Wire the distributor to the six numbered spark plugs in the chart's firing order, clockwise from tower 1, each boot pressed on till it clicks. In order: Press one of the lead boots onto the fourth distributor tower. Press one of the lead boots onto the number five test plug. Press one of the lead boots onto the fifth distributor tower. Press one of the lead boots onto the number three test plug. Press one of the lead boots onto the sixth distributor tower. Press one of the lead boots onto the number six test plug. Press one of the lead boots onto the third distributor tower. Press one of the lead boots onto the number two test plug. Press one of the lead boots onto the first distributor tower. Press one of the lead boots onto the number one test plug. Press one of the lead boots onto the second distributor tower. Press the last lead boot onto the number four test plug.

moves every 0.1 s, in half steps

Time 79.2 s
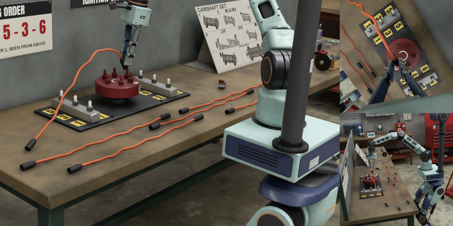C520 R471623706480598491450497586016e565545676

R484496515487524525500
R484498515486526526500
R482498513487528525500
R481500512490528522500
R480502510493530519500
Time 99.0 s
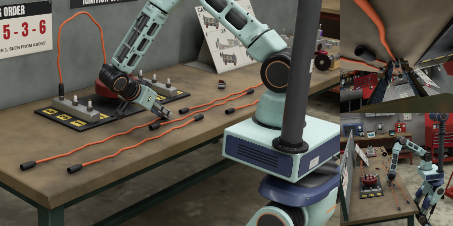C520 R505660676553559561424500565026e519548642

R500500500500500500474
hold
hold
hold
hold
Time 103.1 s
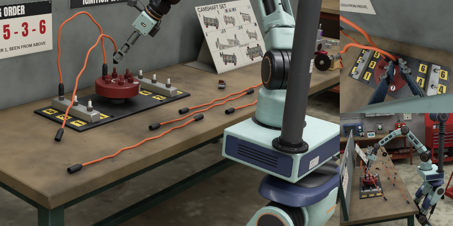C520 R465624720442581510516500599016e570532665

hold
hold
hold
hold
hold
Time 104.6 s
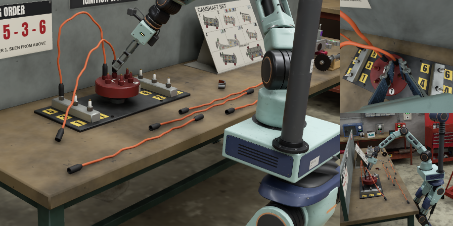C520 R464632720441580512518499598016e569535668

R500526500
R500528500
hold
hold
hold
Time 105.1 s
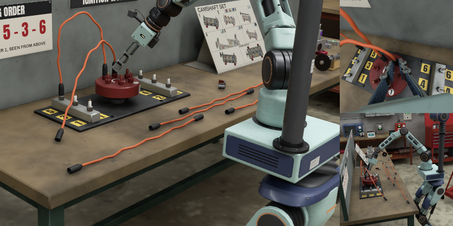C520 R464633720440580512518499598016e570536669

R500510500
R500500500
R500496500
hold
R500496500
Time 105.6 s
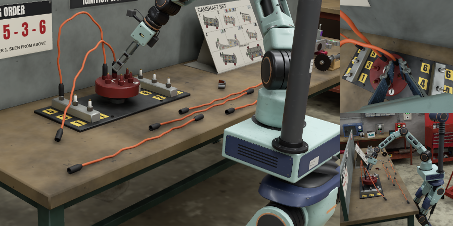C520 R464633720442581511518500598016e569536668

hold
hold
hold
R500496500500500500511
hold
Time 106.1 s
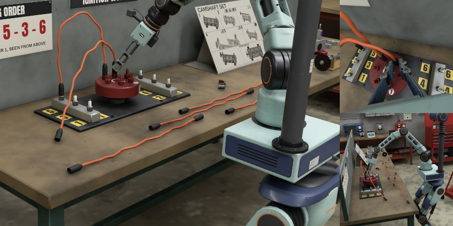C520 R464633720442581511518500598017e569535668

hold
hold
R501502499
R512494495499502499500
R525482491496506498508
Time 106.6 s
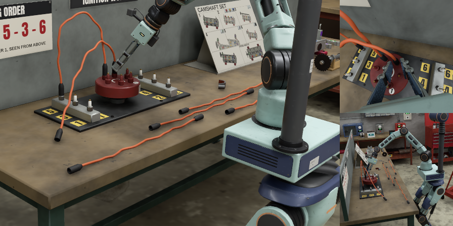C520 R465632720443581511519500598028e569535667

R535474476493510495500
R542472460489514491500
R539476438485520489500
R534484421482524486500
R529490409481526485500
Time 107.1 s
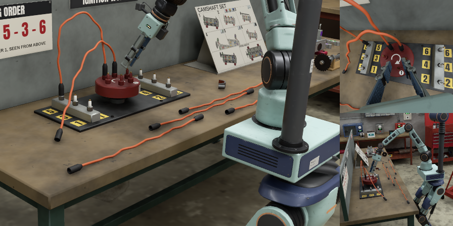C520 R475625707451586510534508594036e571523653

R525492405478526485500
R525494402478526485500
R525496402480526483500
R524494401480526483500
R522494405481526485500
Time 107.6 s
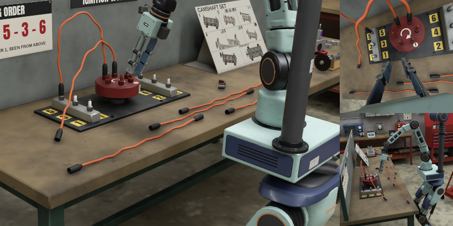C520 R481624680465593504558519579036e569515634

R513496407478526485500
R500500411478526485500
R480506415478526485500
R462512422479526486500e466512519
R446516425479526486500e453520532
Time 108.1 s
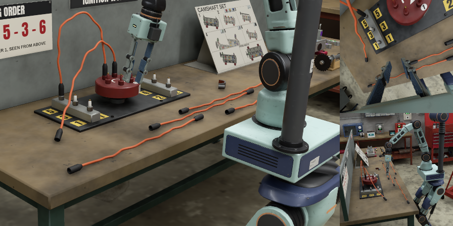C520 R479624656477597493578522558036e565515630

R437518427479528486500
R434518427479526486500
R433518426479526486500
R433518429479528486500
R431520430479528486500
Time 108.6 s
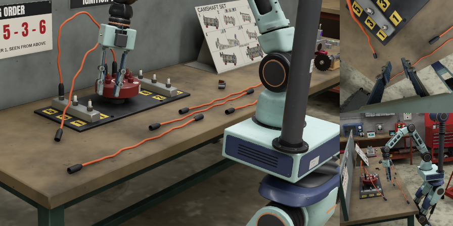C520 R463629638487597480592519535036e548523636

R431522441481526488500
R426526451481528488500
R422532468481528488500
R416538481479526486500
R420546494481526488500
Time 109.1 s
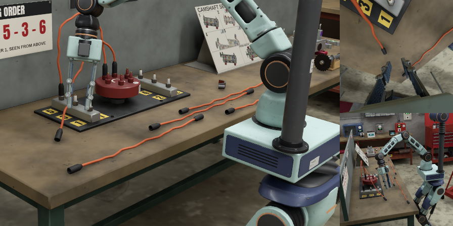C520 R441637625494593463600508505036e526540641

R429552502482524489500
R447546507485520492500
R466540507490514495500
R483524505494508500500
R494510503
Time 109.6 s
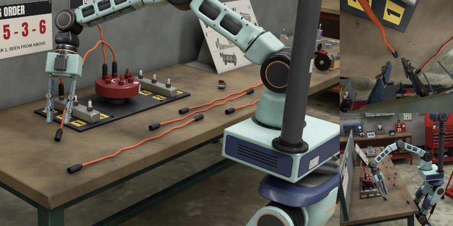C520 R429648626495588454599500489036e514558644

hold
hold
hold
hold
R503514500503500500490
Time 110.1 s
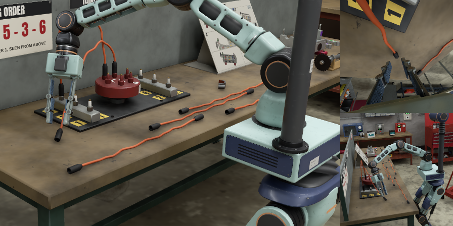C520 R428648626494588453599501488036e514557645

R504532502504500499500
R504540499504498499500
R501538499
R500526497
R501516499
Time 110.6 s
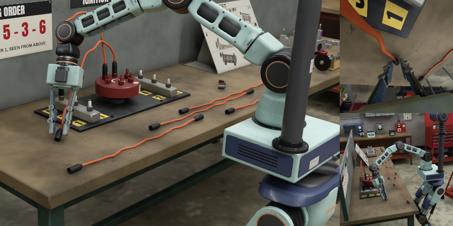C520 R429657626495589456599500489026e513560644

hold
hold
hold
R499500499500500500474
hold
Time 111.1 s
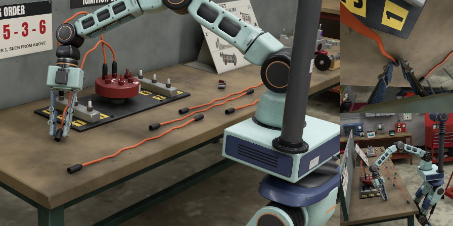C520 R429658626495589456599501489025e513560644

hold
hold
hold
hold
hold
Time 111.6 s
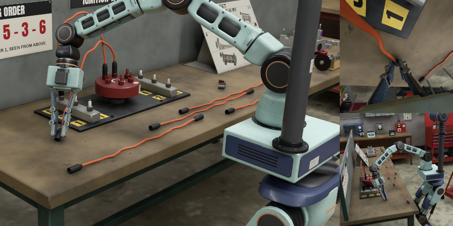C520 R429658626495589456599501489016e512560644

hold
R500482500507500499500
R500462503517500498500e507468478
R501446507526498499500
R502442517533498497500
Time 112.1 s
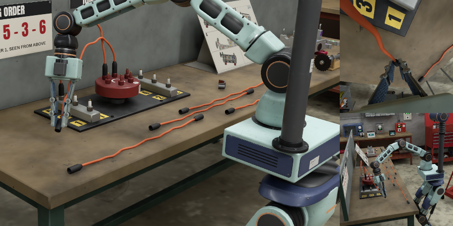C520 R429649627496595468599501490016e514554640

R503452533536498498500
R503462545537498496500
R506470554539498495500
R506474557540498496500
R506476557538498498500
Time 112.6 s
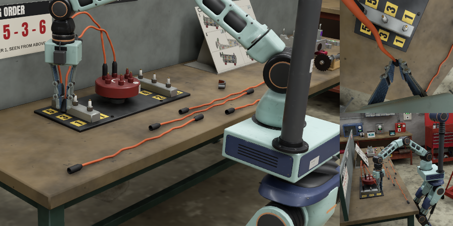C520 R431640640499600503600501492016e515546628

R505476560538498498500
R507476558540498496500
R506478557540498496500
R505480560538498498500
R505484563538498498500
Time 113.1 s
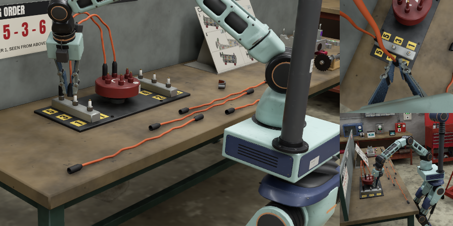C520 R432634657502592538600501494016e515544619

R505494563538498498500
R504504561536498498500
R503510551528500499500
R502510538520500498500
R502506520
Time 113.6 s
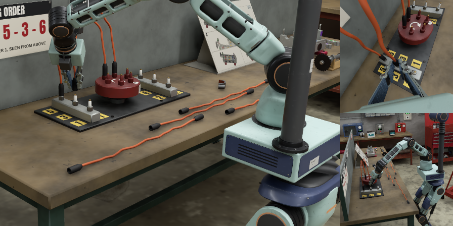C520 R433636670503579561600500495016e512547613

hold
R501498501501500501500
R500500500
hold
hold
hold
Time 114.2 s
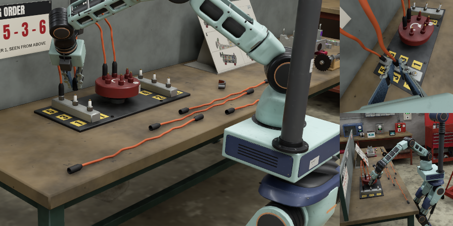C520 R433636670503579561600501495016e511547612

R500506500
R499514501
R499520501
R499522501
R500522500
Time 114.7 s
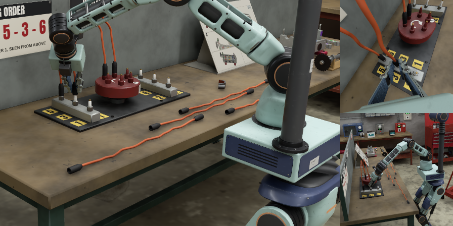C520 R433640671503579561600501495016e510549613

R500522500
R500520500
R501520499
R501524499
R500526500
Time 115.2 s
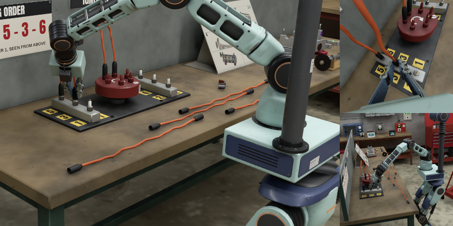C520 R433644671502578562600501495016e509550612

R500528500
R500528500
R500524500
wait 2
R500512500
R500502500
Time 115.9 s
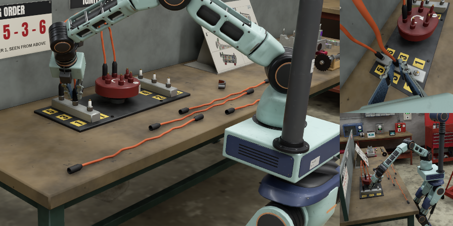C520 R433645671502578562600501495016e508551612

R500498500
hold
R500496500
hold
hold
R500496500500500500511
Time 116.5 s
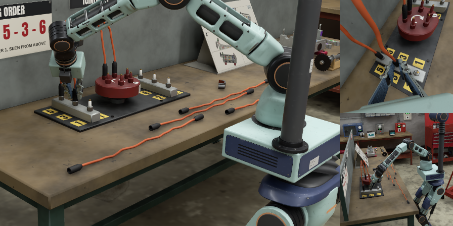C520 R433645671503579561600501495016e509551612

hold
hold
hold
R502496490497500500500
R501484475494502503500
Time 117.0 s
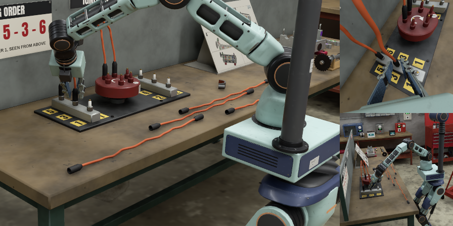C520 R433644670503579561600501495028e509550612

R509472457488504505508
R522468440481506506500
R536468432475508509500e548442508
R549474426471510510500e560434513
R562480428467512511500
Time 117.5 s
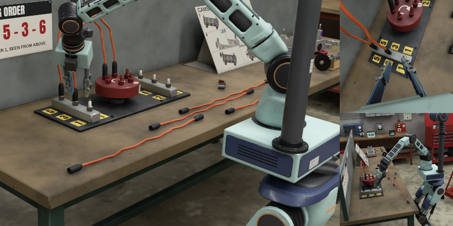C520 R440636654499589546599507489036e520537613

R570484434465512512500
R576488456465512512500
R583492482465512512500
R593496508464512511500
R598500525463512512500
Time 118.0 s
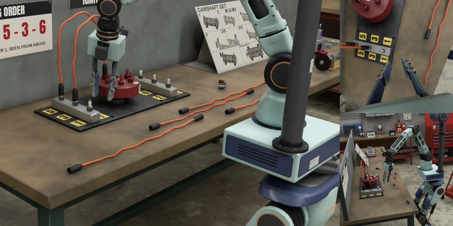C520 R461633645491598517596513475036e543521618

R600500536464512511500
R600500539465512512500
R599502538465512512500
R601504541466512510500
R594506545466510510500
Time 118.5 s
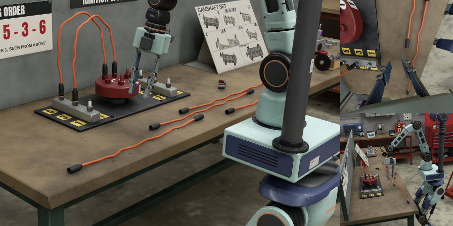C520 R489633655479597487591514460036e563514625

R585508550467510511500
R577512562467512514500
R566518573468510512500
R558522582467510511500
R554524586467510511500
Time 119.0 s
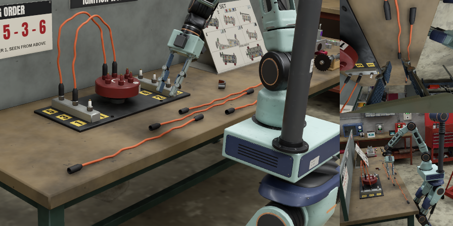C520 R508637673465585461584511447036e566519643

R554524586468510512500
R554526586468512512500
R550530579470512511500
R542536567471510510500
R531540550475508509500
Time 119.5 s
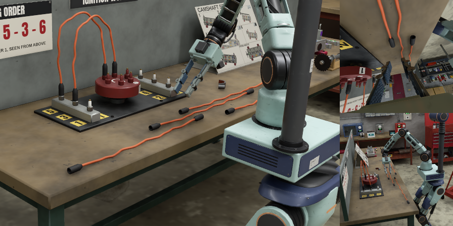C520 R522644695451566443578503437036e570539672

R518540529483506508500
R506528513490504504500
R501512504
R500504500
hold
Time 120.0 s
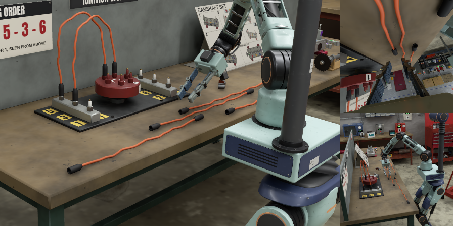C520 R525650699448559438576500435036e572548680

hold
R500514497501502501487
R500530494
R499538493501502501500
R496538496
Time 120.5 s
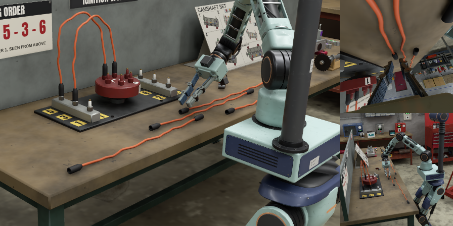C520 R525656698446559439575501434023e572550681

R496528496
R497516497
hold
hold
R500500500500500500477
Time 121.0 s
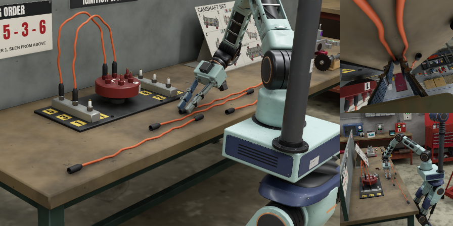C520 R524660697446559440575501434023e572552683

hold
hold
hold
hold
hold
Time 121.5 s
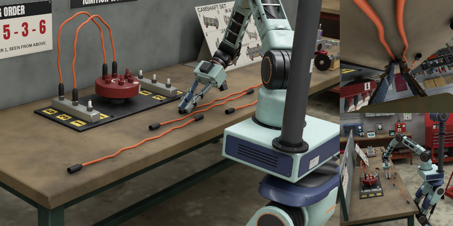C520 R524660697446559440575501434017e572552683

hold
hold
R500486500506500495500
R499470499512500489500
R496454496519500483500
R493446493524498479500
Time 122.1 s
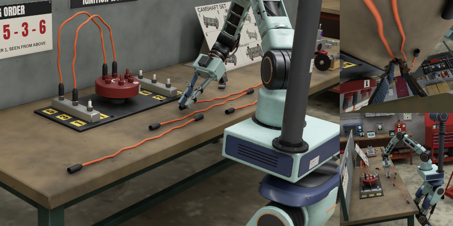C520 R524654697450567445575501434016e570543676

R489444491528496477500
R485448489528496477500
R481452488528494477500
R479456486528492477500
R481458488531492478500
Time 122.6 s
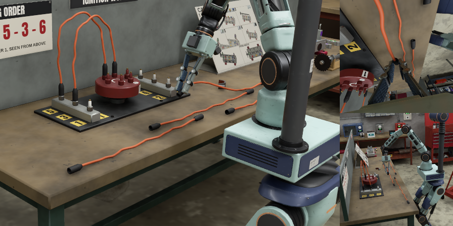C520 R519641694469588464578502438016e564525653

R479456486531494478500
R479456486529494479500
R481458488528494477500
R478460488528492477500
R477462489529492479500
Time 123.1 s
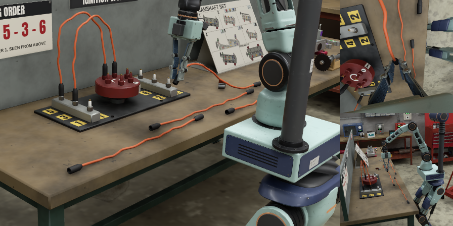C520 R514629690490599489582502443016e563516634

R470468497529490482500
R461476505528486483500
R451486517528480486500
R442492525527478489500
R440496529526476490500
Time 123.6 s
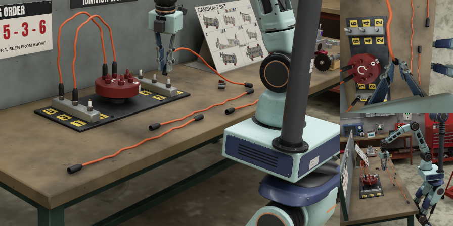C520 R503623692505599516590503456016e557516627

R437496532527474492500
R437496532527474492500
R439498531527474492500
R442500534526472493500
R449498533524472494500
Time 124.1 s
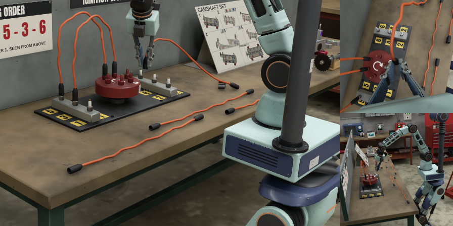C520 R487623700506592538598502478016e546520627

R457500530520470495500
R464502529517468498500
R471504531514464501500
R477502529510464502500
R479502527510464502500
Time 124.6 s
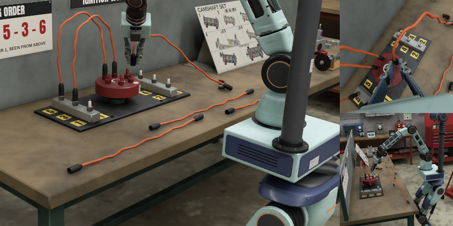C520 R477623710493584553599501512016e544522628

R480504526510468502500
R483504520508474500500
R489502515506480500500
R494502508
R500500503
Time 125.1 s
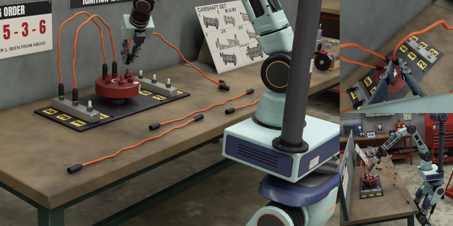C520 R473624715480581556594501533016e546521630

hold
hold
hold
hold
R501500501
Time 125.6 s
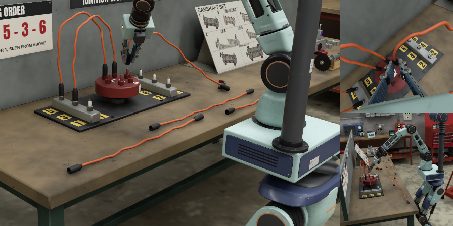C520 R473624715480581556595501533016e546521630

hold
hold
hold
R500506500
R500514500
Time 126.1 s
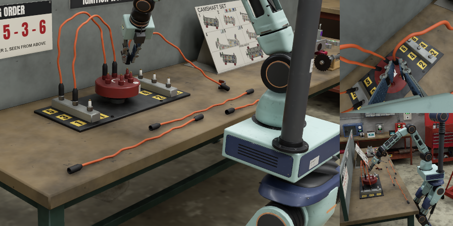C520 R473624715480581556595501532016e546522630

R500520500e495506507
R500520500
R500520500
R499520499
R500522500
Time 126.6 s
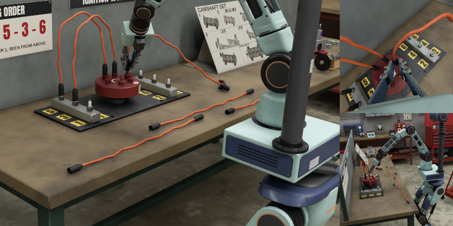C520 R473630715480581556595501532016e543523631

R500520500
R500526500
R500530500
R500528500
R500532500
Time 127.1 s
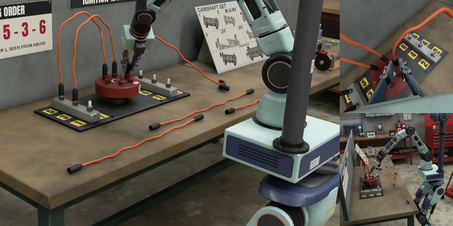C520 R473632715479579557595501532016e541524630

R500532500
hold
hold
hold
hold
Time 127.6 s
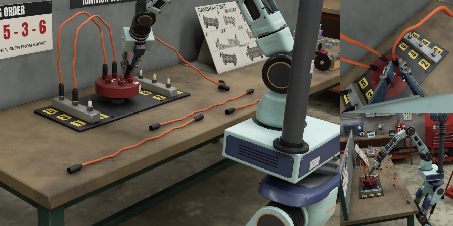C520 R473633715479579557595501532016e540525630

R500512500
R500502500
R500498500
R500496500
hold
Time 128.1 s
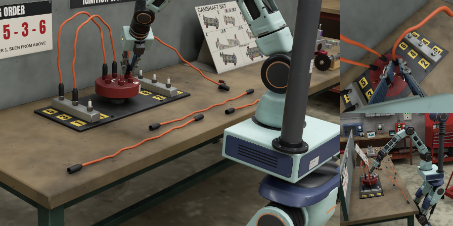C520 R473633715480581556595501533016e541525631

hold
R500496500500500500511
hold
hold
hold
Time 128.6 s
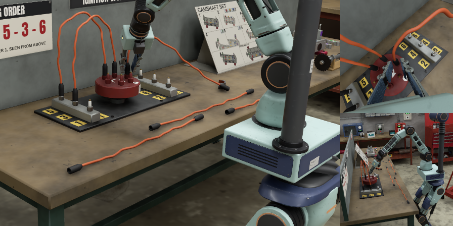C520 R473633715480581556595501533028e542524631

R505496493499498499500
R511484479499494496500
R526474472496490493500
R543470472492484488503
R565474485488480484503
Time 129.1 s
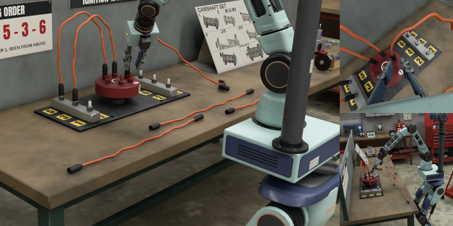C520 R478628710481583552592497540028e550520630

R579480498487476479503
R589488509486474478500
R591492515486472478500
R595492519486472478500
R595492519486472478500
